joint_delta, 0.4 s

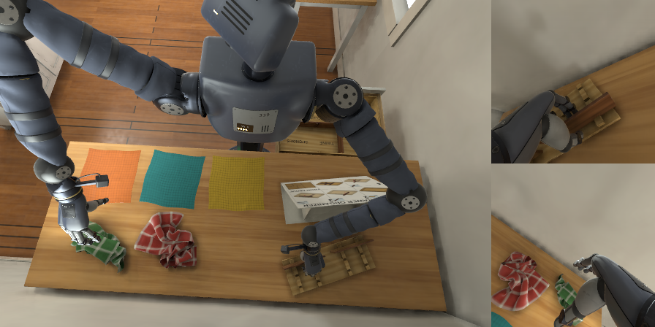R joints -3 142 -34 123 -24 4 155, 416 -448 497, 0 0 -100, 100 0 0, 96, tips 15 -12 123, 21 106 124, 4 106 125, -13 107 122, -28 104 102. L joints 71 44 -117 97 23 -59 110, 528 246 190, 0 0 -100, -94 -34 0, 29, tips 15 -25 124, 24 -69 125, 6 -68 126, -10 -40 66, -21 -39 60. Torso joints 881. Base. Camera 437 -15 1202, -30 0 -95, -5 100 1

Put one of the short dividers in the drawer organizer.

Rt500500500 L500500500500500500500489t500495500i500507500m500507500r500500500l501500499 B500500500
